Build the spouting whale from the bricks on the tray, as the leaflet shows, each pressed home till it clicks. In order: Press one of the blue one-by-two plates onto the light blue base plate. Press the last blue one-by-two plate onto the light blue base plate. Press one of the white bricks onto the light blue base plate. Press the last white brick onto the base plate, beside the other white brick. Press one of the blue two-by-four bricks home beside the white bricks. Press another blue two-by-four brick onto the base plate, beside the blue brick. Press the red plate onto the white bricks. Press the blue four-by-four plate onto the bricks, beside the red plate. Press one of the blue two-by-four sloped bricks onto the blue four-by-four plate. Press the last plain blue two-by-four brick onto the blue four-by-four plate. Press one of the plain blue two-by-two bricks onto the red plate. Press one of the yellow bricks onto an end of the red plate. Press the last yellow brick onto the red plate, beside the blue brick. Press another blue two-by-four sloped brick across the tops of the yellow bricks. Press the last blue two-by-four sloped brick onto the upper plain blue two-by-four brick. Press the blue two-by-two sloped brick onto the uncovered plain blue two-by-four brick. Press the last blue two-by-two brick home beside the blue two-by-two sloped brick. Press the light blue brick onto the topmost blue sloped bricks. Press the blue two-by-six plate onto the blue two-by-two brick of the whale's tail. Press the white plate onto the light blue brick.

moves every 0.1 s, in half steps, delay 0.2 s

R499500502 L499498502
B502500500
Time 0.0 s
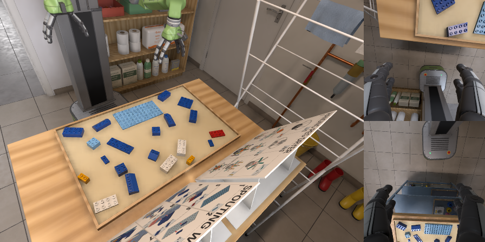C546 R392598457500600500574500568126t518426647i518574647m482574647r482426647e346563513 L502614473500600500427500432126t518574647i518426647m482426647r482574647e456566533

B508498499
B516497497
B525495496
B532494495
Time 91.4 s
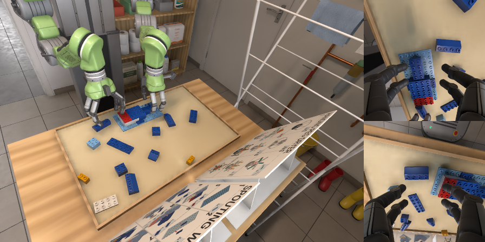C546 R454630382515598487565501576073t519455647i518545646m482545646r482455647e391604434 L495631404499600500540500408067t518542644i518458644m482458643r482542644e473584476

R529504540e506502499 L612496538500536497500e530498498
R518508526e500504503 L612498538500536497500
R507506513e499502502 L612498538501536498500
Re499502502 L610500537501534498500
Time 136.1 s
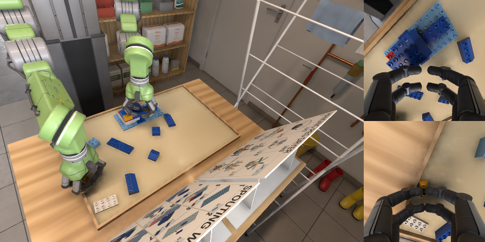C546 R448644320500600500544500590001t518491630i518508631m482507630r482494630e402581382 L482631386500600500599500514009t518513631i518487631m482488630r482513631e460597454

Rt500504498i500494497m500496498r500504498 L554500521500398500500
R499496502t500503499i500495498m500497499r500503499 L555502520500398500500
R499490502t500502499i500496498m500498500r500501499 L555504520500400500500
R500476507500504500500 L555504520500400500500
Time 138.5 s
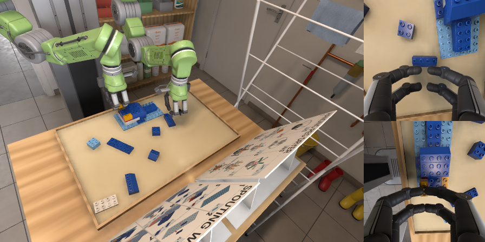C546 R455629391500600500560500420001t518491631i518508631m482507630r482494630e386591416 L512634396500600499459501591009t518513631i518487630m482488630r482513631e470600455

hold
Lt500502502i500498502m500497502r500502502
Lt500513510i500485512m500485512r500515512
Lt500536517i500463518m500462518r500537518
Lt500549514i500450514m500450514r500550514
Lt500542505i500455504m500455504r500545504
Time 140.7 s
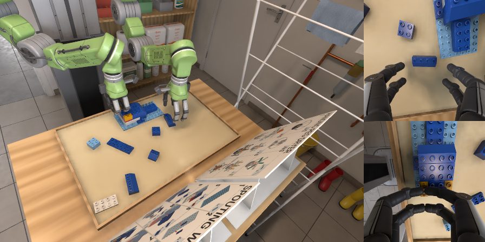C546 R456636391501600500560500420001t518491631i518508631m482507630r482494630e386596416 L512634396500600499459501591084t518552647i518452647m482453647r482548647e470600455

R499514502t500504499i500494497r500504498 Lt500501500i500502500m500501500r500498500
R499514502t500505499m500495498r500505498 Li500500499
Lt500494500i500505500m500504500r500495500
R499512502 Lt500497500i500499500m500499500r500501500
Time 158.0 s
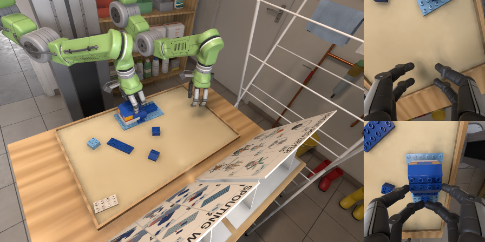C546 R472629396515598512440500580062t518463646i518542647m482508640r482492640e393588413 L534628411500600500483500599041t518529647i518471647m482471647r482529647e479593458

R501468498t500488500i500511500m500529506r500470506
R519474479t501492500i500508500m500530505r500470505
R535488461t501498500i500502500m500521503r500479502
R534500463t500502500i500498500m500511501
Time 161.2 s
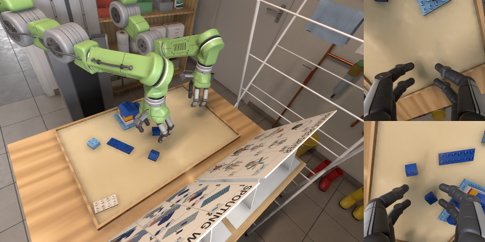C546 R496631358500600503410498543061t518461646i518538646m482539647r482461647e427571392 L534629411500600500483500599041t518529647i518471647m482471647r482529647e478593458

R505528484
R500510497497498498500
R497500500
hold
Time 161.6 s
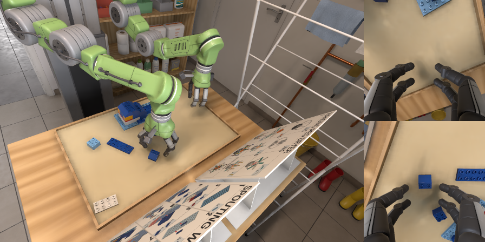C546 R498637353499600500406499535061t518461646i518538646m482539647r482461647e430571389 L534628411500600499483500599041t518529647i518471647m482471647r482529647e478593458

hold
hold
R496514502t500505500i500494500m500494500r500506500
R495526504500502500500t500511500i500489500m500489500r500511500
R495526504t500512500i500488500m500488500r500512500
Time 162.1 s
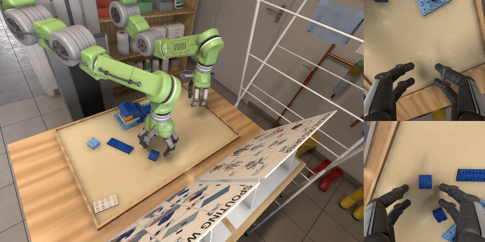C546 R498637353500600500406500535061t518461646i518538646m482539647r482461647e430572389 L534628411500600499483500599041t518529647i518471647m482471647r482529647e478593458

R496518502t500511500i500488500m500488500r500512500
R496510502t500511500i500488500m500488500r500512500
Rt500511500i500488500m500488500r500512500
Rt500506500i500495500m500495500r500505500
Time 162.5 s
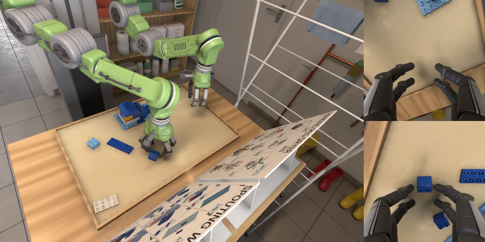C546 R498643353499600500407500536033t518475646i518525647m482525647r482475647e430574390 L534628411500600499483500599041t518529647i518471647m482471647r482529647e478593458

Rt500510496i500483493m500486494r500514494
Rt500521490i500467483m500473485r500527485
Rt500529484i500457474m500465477r500535477
R497494500i500459475m500476484r500524484
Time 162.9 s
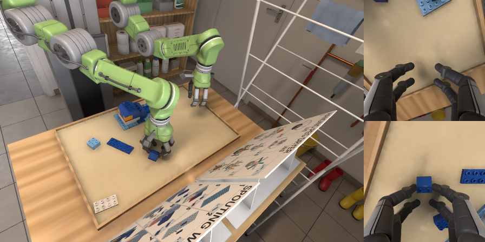C546 R498643353500600500407500536026t518479647i518521647m482511644r482489644e430574390 L534628412500600499483500599041t518529647i518471647m482471647r482529647e478593458

R496488502t500532483i500456474m500474484r500526484
R495476509500502500500t500532484
R494466521500506500500
R490462543500512500500e485494523 Le502502497
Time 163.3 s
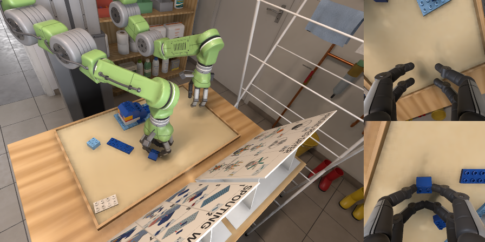C546 R498641353500600500407500536024t518480646i518520646m482505640r482495640e429574390 L534628411500600499483500599041t518529647i518471647m482471647r482529647e478593458

R484464563500518500500e478500536 Le502504497
R479466583500524500500
R476468600500528500500
R476470607502530501500
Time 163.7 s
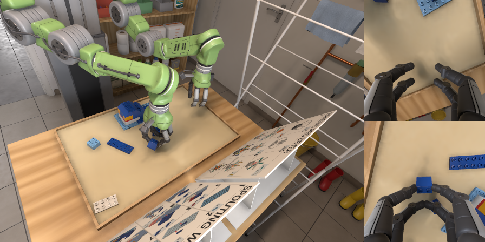C546 R496634364500600499411500546024t518480646i518520646m482505641r482495641e424575398 L534628411500600499483500599041t518529647i518471647m482471647r482529647e478594458

R477472609502532501500
R478478607502532501500
R478484604502530501500
R479494593502528501500
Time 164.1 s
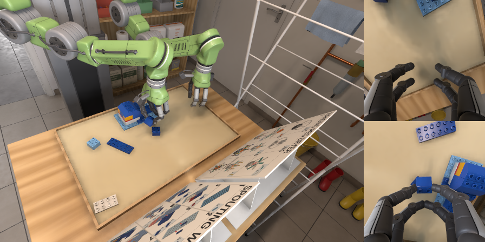C546 R491627387501600499424501565024t518480646i518520646m482505641r482495641e417578409 L534628412500600499483500599041t518529647i518471647m482471647r482529647e479594458

R481504577502524501500
R486508555502516501500
R490508533502508501500
R495506514502504501500
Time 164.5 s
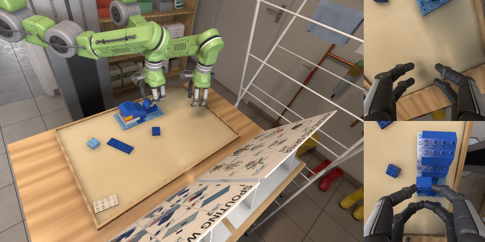C546 R488627405500600499437501578024t518480646i518520646m482505641r482495641e412581415 L534628412500600499483500599041t518529647i518471647m482471647r482529647e479594458

hold
hold
R497498500
R497500500
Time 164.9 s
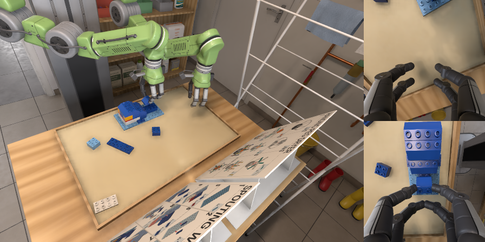C546 R487628408500600500439500580024t518480646i518520646m482505641r482495641e412582416 L534628411500600499483500599041t518529647i518471647m482471647r482529647e479594458

R497514500
R496526499
R493530500
R494528498
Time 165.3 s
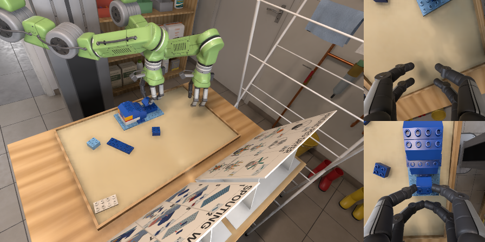C546 R487631408499600500439500580024t518480646i518520646m482505641r482495641e412583416 L534628412500600499483501599041t518529647i518471647m482471647r482529647e479594458

R496520499498502499500
R496510499
R497504500
R497506500
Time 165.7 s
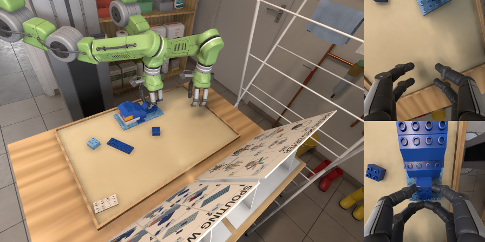C546 R486635407500600499440500580024t518480646i518520646m482505641r482495641e411586416 L534628411500600499483500599041t518529647i518471647m482471647r482529647e479594458

R497506500
R496506499
R496506499
hold
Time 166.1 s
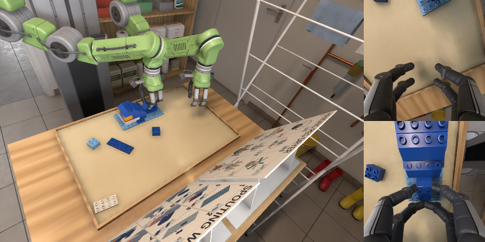C546 R486636407500600499440501580024t518480646i518520646m482505641r482495641e411586416 L534628412500600499483501599041t518529647i518471647m482471647r482529647e479594458

hold
R497504500t500517494i500475490m500486493r500514493
R497502500t500499500i500499500m500499500r500501500
Ri500501500m500501500r500499500
R496500499t500499500i500501500
R496496499t500499500i500501500m500501499r500499499
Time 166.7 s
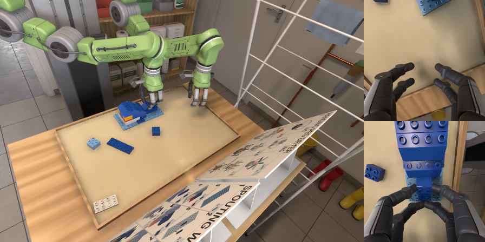C546 R486636407500600499440500580027t518478646i518522647m482506642r482494642e411586416 L534628412500600499483501599041t518529647i518471647m482471647r482529647e479594458

R497490500t500498500i500502500m500502500r500498500
R497478500t500491500i500508500m500515503r500485503
R500468497t500486500i500514499m500523504r500476504
R510474480t500489500i500511500m500523504r500477504
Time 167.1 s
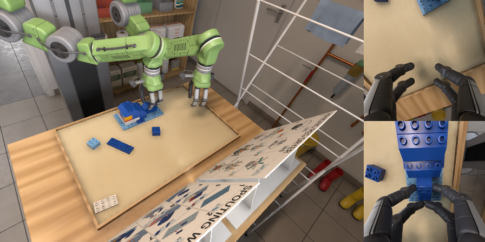C546 R486635407500600499440500580032t518476646i518524647m482509642r482492642e411585416 L534628411500600499483500599041t518529647i518471647m482471647r482529647e479594458

R520486460t500495500i500506500m500516502r500484502
R519500462r500492501
R513510477
R503522490
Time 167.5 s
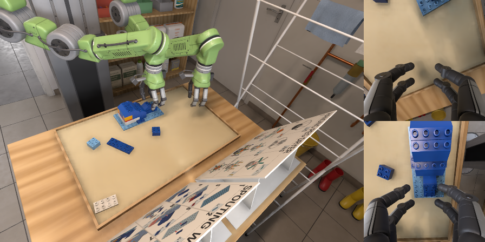C546 R490631402500600499440500580056t518464646i518536647m482533646r482467646e415582413 L534628412500600499483501599041t518529647i518471647m482471647r482529647e479594458

R497530498m500501500r500499500
R494532501
R494534501
R494534501
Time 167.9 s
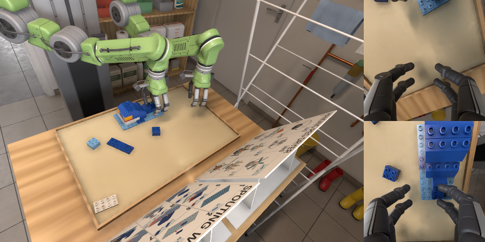C546 R491634400500600500440500580055t518464646i518535645m482535646r482465646e416584413 L534628412500600499483501599041t518529647i518471647m482471647r482529647e479594458

R496530499i500502504
R497516500i500503505
R497500500497500498500
R496488502i500503505
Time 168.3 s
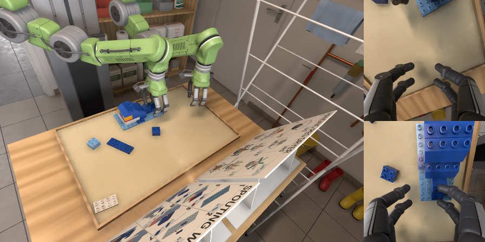C546 R491634400499600501440498580055t518464646i518535643m482535646r482465646e417583412 L534628412500600499483501599041t518529647i518471647m482471647r482529647e479594457

R496482502
R495482504
Ri500499499
Ri500498498
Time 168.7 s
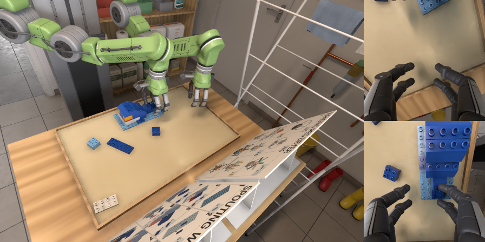C546 R491632400499600500440499580058t518464646i518538649m482535646r482465646e416582413 L534629411500600500483500599041t518529647i518471647m482471647r482529647e479594458

hold
R498500499m500501501
hold
hold
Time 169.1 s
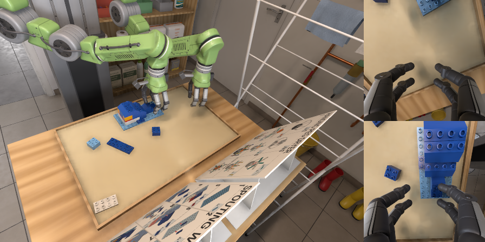C546 R491631400500600500440500580056t518464646i518536647m482535646r482465646e416583413 L534628412500600499483500599041t518529647i518471647m482471647r482529647e479594458

R497498498
hold
hold
hold
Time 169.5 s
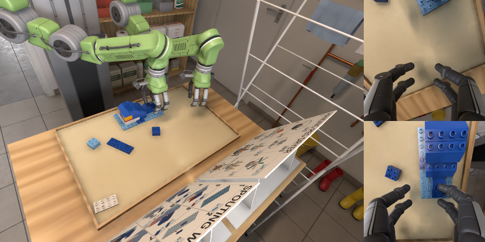C546 R491631399500600500440500580056t518464646i518536647m482536647r482465646e416582413 L534628412500600499483501599041t518529647i518471647m482471647r482529647e479594458

R489484494500510500500t500505501i500495500m500495500r500505501 Lt500506500i500495500m500495500r500505500
R479470484500524500500 L496498499t500510500i500490500m500490500r500510500
R462462468500546500500t500505500i500495500m500495500r500505500 L488496493
R445464453500570500500t500504499i500494499m500494499r500506499 L478494483
R429474438500590500500t500512497i500484496m500483496r500516496 L463498466
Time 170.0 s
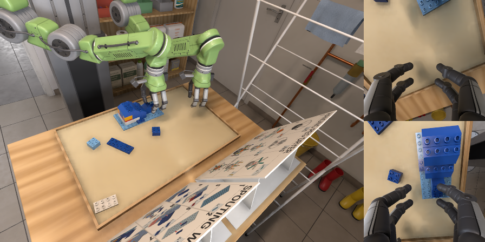C546 R488627397500600500450500587048t518468647i518532647m482532647r482468647e413581412 L534628411500600499483501599055t518536647i518465647m482465647r482535647e478594457

R421486429500602500500t500503499i500496499m500496499r500504499 L448504450
R417492424500606500500t500498501i500503501m500503501r500496501 L432508435
R417496424500608503500r500492502 L420512423
R416506425500608503500e453498489 L417516418
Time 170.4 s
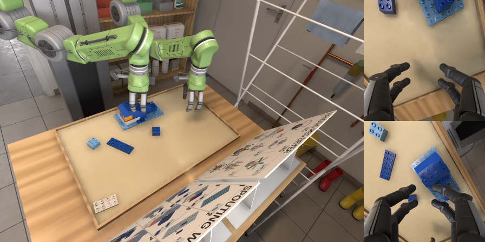C546 R473622383501600500516500599031t518475645i518523645m482523645r482478645e403584408 L525629403500600500483500599061t518538647i518462647m482462647r482538647e475594454

R417514424499610502500e453500492 L418518419
R416524425499608502500 L427520431
R419532428499606502500 L440520444
R427538434499596502500 L459518461
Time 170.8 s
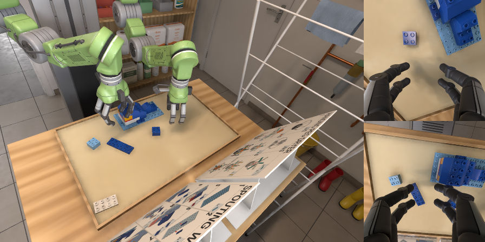C546 R456624367500600500582500557041t518471647i518529647m482529647r482471647e393587406 L508633385500600500483500599061t518538647i518462647m482461647r482538647e471599446

R437542444499582502500e476520495 L474516478
R454542462500560500500 L489508491
R473538479500536500500
R489522491499516502500
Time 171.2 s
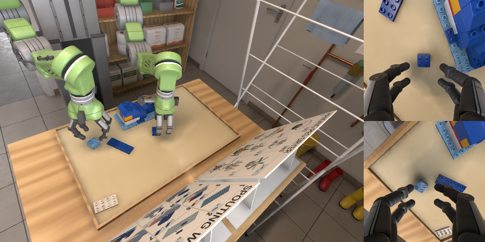C546 R441633353500600500600500493041t518471647i518529647m482529647r482471647e388593405 L500637377500600500483500599061t518538647i518462647m482461647r482538647e469601443

R496506499497506500500
hold
hold
hold
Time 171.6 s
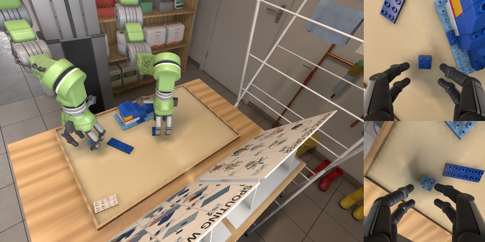C546 R439637351500600500598500481041t518471647i518529647m482529647r482471647e387595405 L500637377500600500483500599061t518538647i518462647m482461647r482538647e469601443

hold
hold
R502498504
hold
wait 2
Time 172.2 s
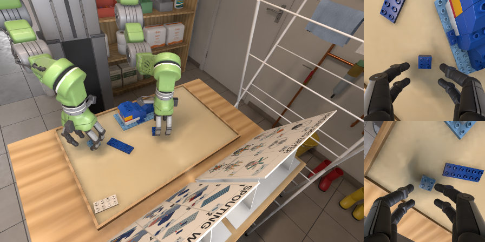C546 R439637352500600500598500481041t518471647i518529647m482529647r482471647e387595405 L500637377500600500483500599061t518538647i518462647m482461647r482538647e469601443

R499500502500508500500 L498514503t500494500i500506500m500506500r500494500
R499500502500520500500 L498528503t500489500i500511500m500511500r500489500
R499498502500538500500 L498526503t500488500i500512500m500512500r500488500e499510504
R499498502500548500500 L499518502t500488500i500513500m500512500r500488500e498502506
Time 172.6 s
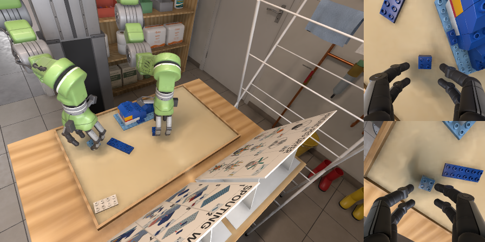C546 R439637352500600500597500477041t518471647i518529647m482529647r482471647e387596405 L500639378500600500483500599055t518535647i518464647m482464647r482536647e469603444

R499498502500542500500 L499510502t500488500i500513500m500512500r500487500
R498500503500530500500 Lt500488500i500513500m500512500r500487500
Lt500495498i500508497m500507497r500493497
R499500502500504500500 Lt500484492i500525488m500520490r500480490
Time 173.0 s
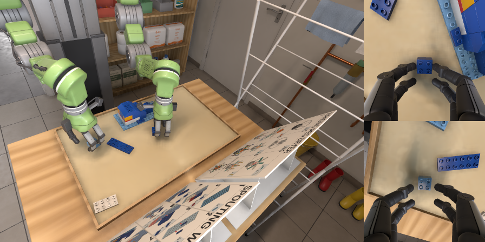C546 R439637352500600500586500449041t518471647i518529647m482529647r482471647e388597405 L500643378500600500483500599028t518521647i518477648m482479647r482521647e468603444

Lt500473486i500540477m500532481r500469481
Lt500470484i500542475m500531481r500469481
L499494502t500467483i500544474m500525485
L499488504r500475485
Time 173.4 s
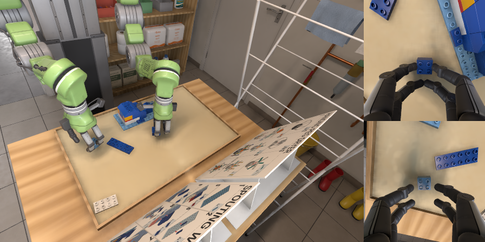C546 R439637352500600500584500446041t518471647i518529647m482529647r482471647e388597405 L500643378500600500483500599025t518521646i518480646m482495640r482505640e468603444

L496472512500496500500t501468484
L493456525500492500500
L489450547500482500500
L484452571500472500500
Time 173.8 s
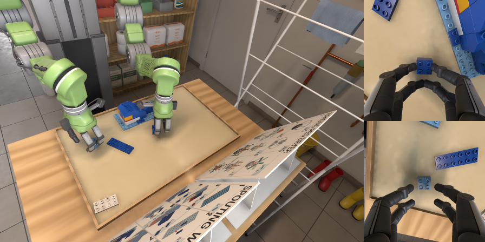C546 R439637352500600500584500446041t518471647i518529647m482529647r482471647e388597405 L499638379500600499481501598025t518520646i518479646m482495640r482505641e468601446

L479456593502464501500
L477462606502458501500
L478480601502460501500
L481500587502466501500
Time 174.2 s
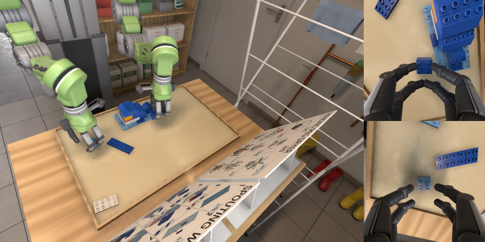C546 R439637352500600500584500446041t518471647i518529647m482529647r482471647e388597405 L496629395500600499461501592025t519520646i518479646m482495640r482505641e461594462

L488512559503476500500
L493514535503484500500
L497510518
L497502508502498501500
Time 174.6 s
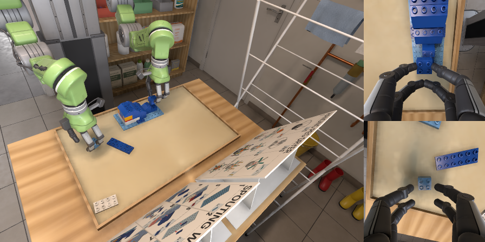C546 R439637352500600500584500446041t518471647i518529647m482529647r482471647e388597405 L493628411501600499441501581025t519520646i518479646m482495640r482505641e456595473

hold
hold
R499498502 L499512502500502500500
L499526502e498512503
